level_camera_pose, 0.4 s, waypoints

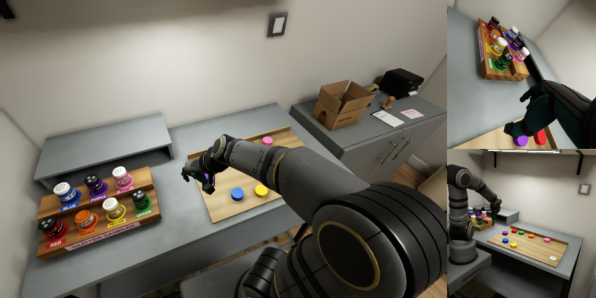R -86 521 368, -1 100 0, -86 -1 50, 33, tips 13 8 104, 12 70 105, 5 37 63. Base. Camera 1485, 0 71 70, 100 0 0
R479630342499600500414499550033t500500500i500500500m500500500 B500500500

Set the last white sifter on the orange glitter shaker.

R514633354500600500422500562033m500500499
